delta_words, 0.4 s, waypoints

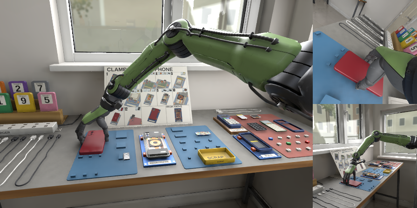R -235 360 623, 0 100 0, -99 0 -17, 76, tips 16 1 125, 21 92 126, 4 92 125, -13 91 121. Base. Camera 375, 1 32 95, 100 -2 0

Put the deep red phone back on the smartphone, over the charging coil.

R up 6 close 15t500514501i500492500m500496500r500497500 B500500500
